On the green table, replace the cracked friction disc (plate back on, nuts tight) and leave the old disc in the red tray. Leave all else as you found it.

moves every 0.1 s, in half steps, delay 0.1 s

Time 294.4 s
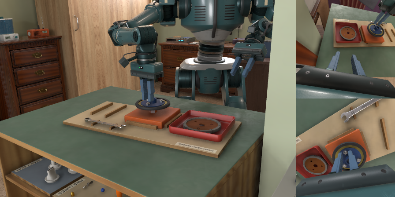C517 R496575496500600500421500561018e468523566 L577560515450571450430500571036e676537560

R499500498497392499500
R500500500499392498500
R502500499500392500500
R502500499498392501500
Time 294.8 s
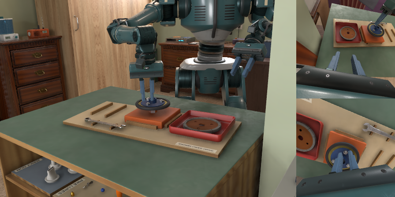C517 R496575497500600500401500485018e467521566 L577560515450571450430500571036e676537560

R502498499499390498500
R500500500500392500500
R500500500498392501500
R500500500499392498500
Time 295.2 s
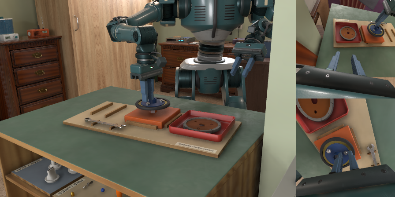C517 R496575496499600500443500418018e467519566 L577560515450571450430500571036e676537560

R500500500500392500500
R498500501500392500500
R500498500500390500500
R499500498500392500500
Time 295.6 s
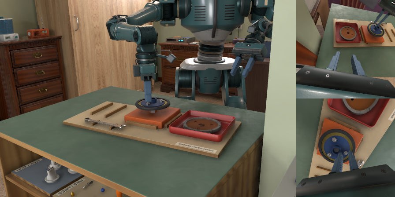C517 R496575496500600500520500402018e466517565 L577560515450571450430500571036e676537560

R500500500499392498500
R500500500499392498500
R500500500498392501500
R502500499498392501500
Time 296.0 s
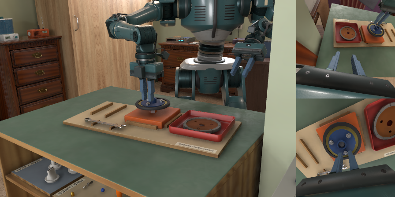C517 R496575496500600500585500447018e466516565 L577560515450571450430500571036e676537560

R500508500500412500500
R500524500500448500500
R500528500500476500500
hold
